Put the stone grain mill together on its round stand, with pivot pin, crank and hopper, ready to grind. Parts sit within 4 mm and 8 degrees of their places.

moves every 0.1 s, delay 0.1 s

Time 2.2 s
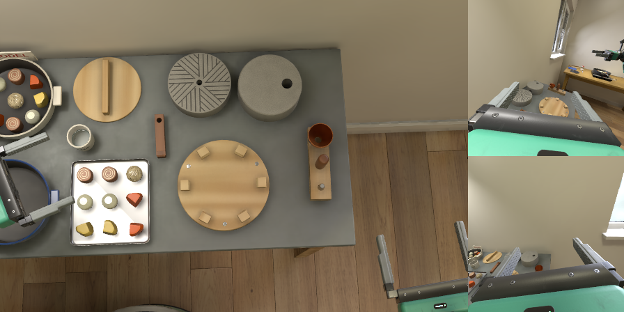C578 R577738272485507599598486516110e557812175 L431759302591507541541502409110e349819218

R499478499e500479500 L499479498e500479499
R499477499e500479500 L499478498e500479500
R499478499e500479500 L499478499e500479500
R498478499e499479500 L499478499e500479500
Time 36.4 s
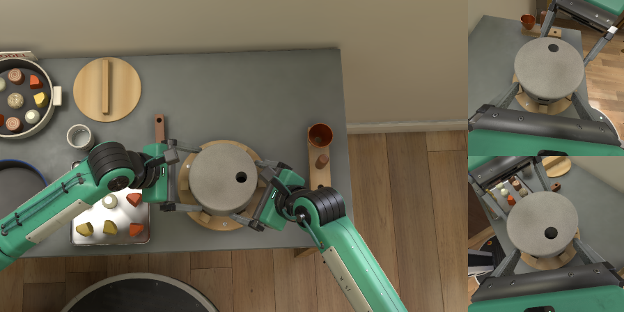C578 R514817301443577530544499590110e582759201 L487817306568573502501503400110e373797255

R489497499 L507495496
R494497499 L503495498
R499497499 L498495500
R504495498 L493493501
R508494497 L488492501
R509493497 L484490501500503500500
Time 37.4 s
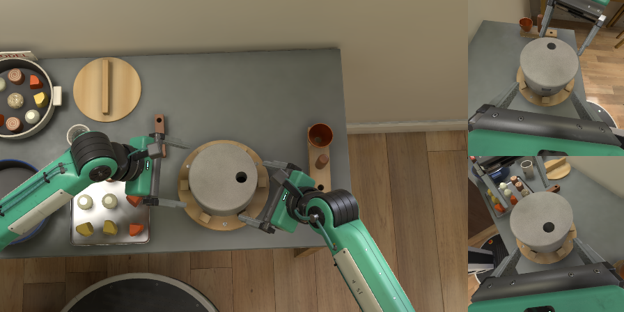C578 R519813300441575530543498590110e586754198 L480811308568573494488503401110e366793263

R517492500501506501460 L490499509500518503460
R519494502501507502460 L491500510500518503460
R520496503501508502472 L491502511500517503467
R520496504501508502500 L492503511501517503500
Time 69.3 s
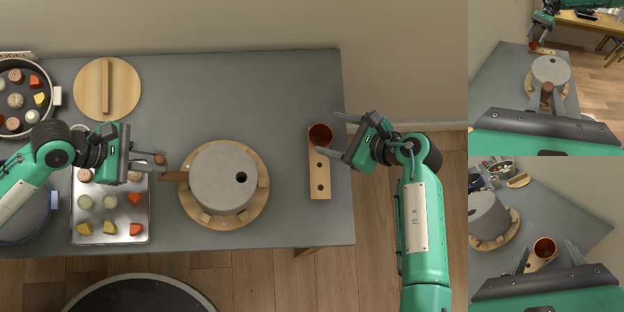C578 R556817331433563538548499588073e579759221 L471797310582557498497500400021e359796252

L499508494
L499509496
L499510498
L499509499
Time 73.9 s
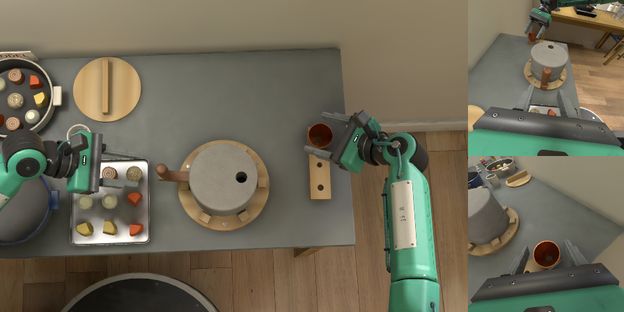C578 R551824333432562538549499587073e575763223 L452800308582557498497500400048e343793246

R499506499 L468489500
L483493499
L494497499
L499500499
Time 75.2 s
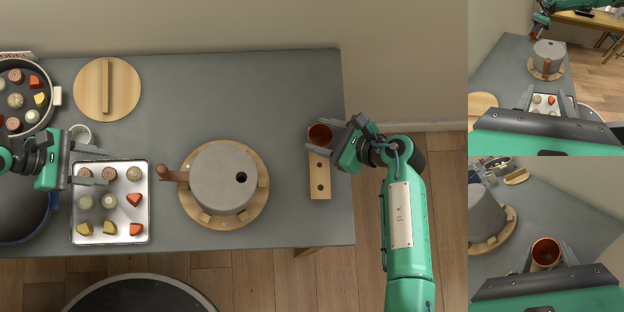C578 R551825333432562538549500587054e575763223 L444797308582557498497500400048e336790245

R499481498
R497476495500499500500
R490472487500496501500
R482470477500494501500
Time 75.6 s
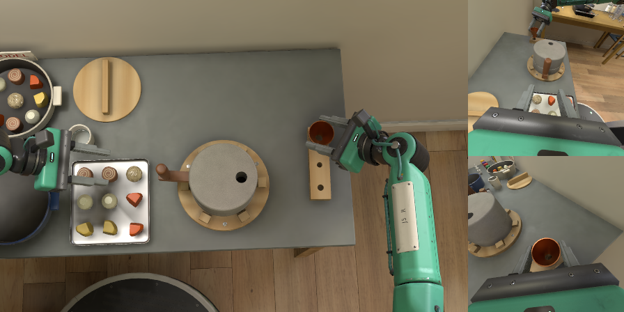C578 R550816330431563537547499588053e579759220 L444797308582556498497500400048e336790245

R475470469501492500500
R472469464501491500500
R471471462500490501500
R471472463499491501500
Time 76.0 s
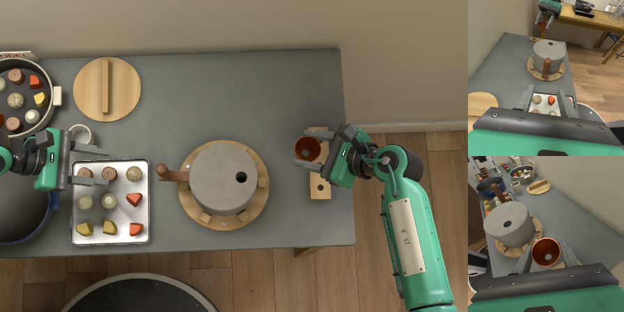C578 R539803316428563529536499593053e585753209 L444797308582556498497500400048e336790245

R472474465500491501500
R474477467500492501500
R481483475500494501500
R488489484
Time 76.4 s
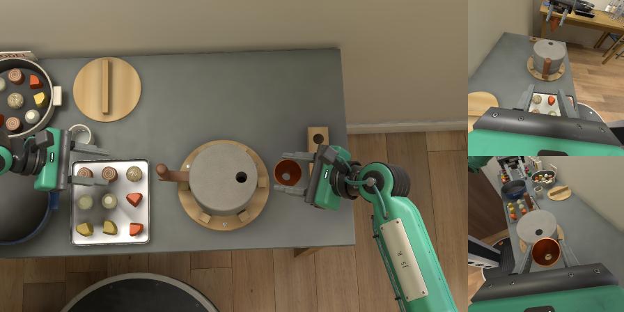C578 R528795304425562521526499597053e589747202 L444797308582556498497500400048e336790245

R494497492
R497502497
hold
hold
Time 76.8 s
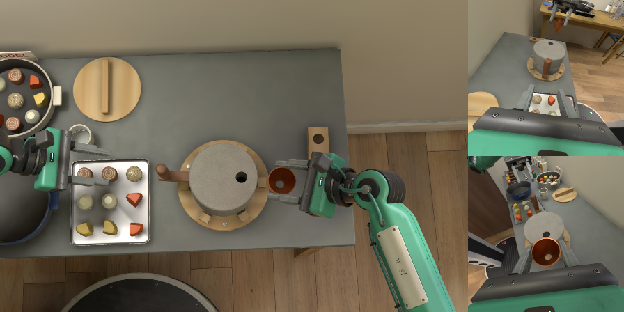C578 R527795302424562520525499597053e589747201 L444797308582557498497500400048e336790245

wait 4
R498499500
hold
hold
R499499499
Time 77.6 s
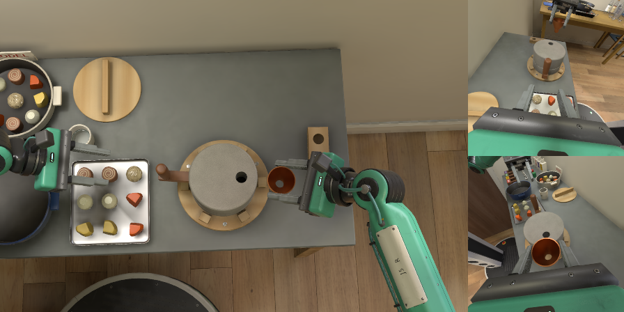C578 R527795302424562520525499597053e589747202 L444797308582557498497500400048e336790245

hold
R496499499
R490500501
R481501504500500499500
R470502507
R465502507
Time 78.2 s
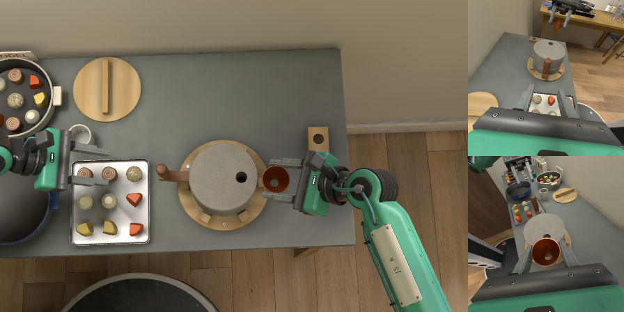C578 R521795303425563520525499597053e588750205 L444797308582557498497500400048e336790245

R466503506
R475503505500500500500
R484504502
R492506500
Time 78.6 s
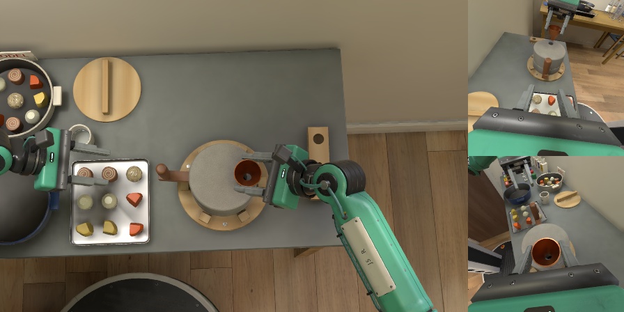C578 R509797306425563520525500597053e584755210 L444797308582556498497500400048e336790245

R497508500
R499509499
R499509499
R499509499
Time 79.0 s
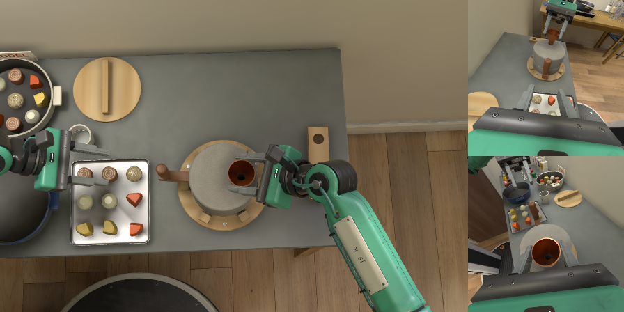C578 R508801307425563520525500597053e583757210 L444797308582557498497500400048e336790245

R499509499
R500506499
R500503499
hold
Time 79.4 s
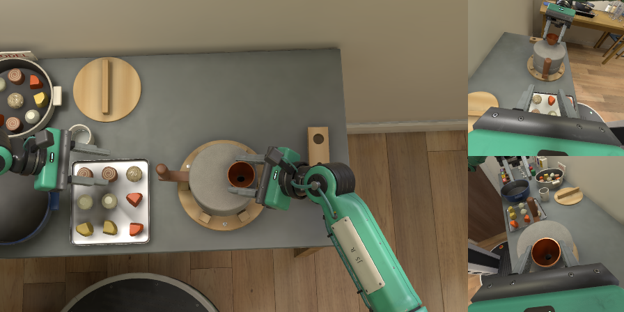C578 R508804307425563520525500597053e582758210 L444797308582557498497500400048e336790245

hold
R500500499500500500517
hold
hold
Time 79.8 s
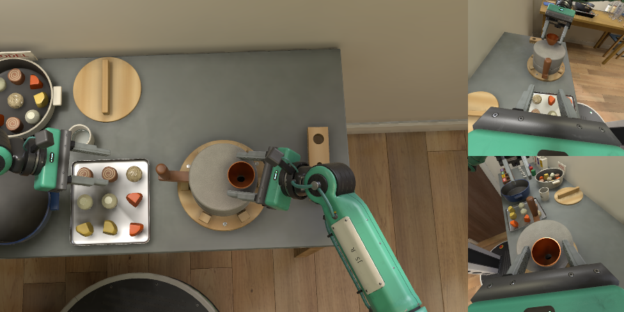C578 R508805307425563520525500597070e582758210 L444797308582557498497500400048e336790245

R499499499
R500496499
R503491498
R508485497
R514481496
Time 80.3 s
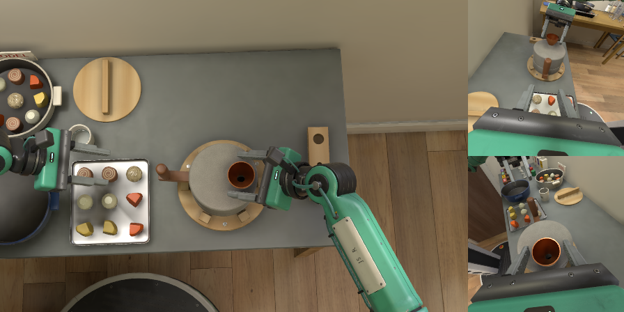C578 R509803306425563520525500597070e584756209 L444797308582556498497500400048e336790245

R523477494
R535474491
R539476489
R537480490
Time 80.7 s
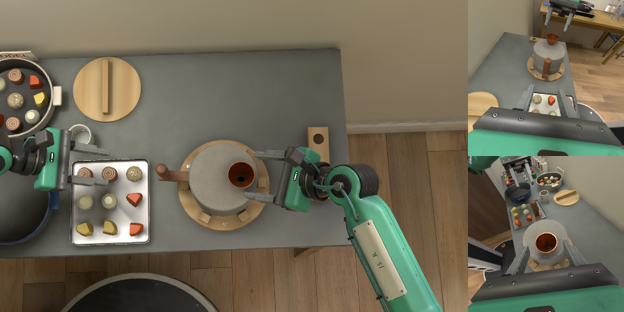C578 R521793303425563520525499597070e589747203 L444797308583556498497500400048e336790245

R529486492
R519491495
R509495497
hold
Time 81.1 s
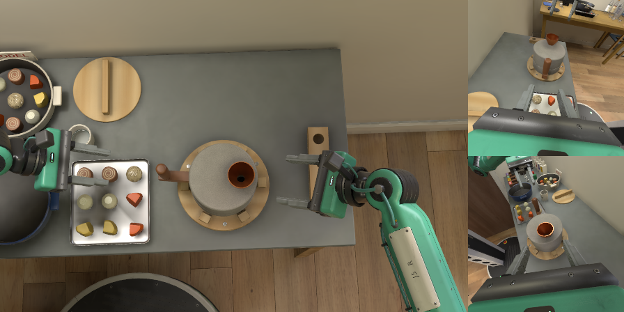C578 R532787301425563520525500597070e592742199 L444797308582557498497500400048e336790245

hold
R499499499
hold
hold
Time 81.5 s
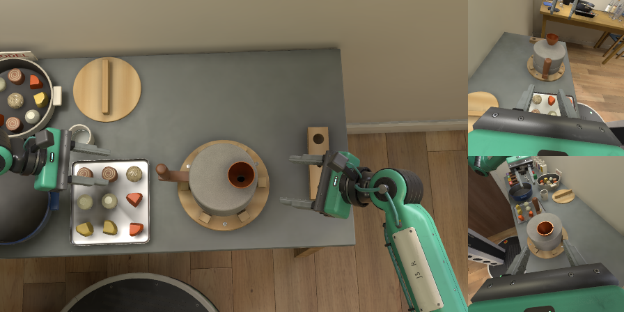C578 R532787300425563520525500597070e592742199 L444797308582557498497500400048e336790245

hold
hold
hold
hold
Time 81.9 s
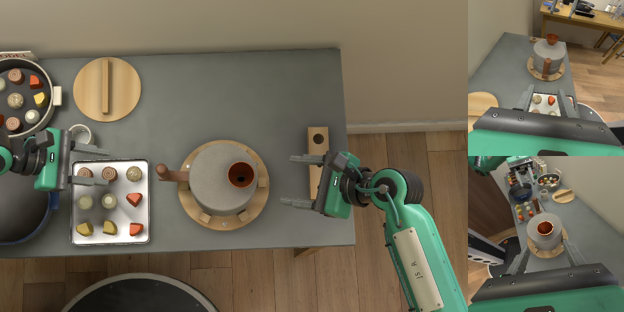C578 R532787300425563520525500597070e592742199 L444797308582557498497500400048e336790245

done
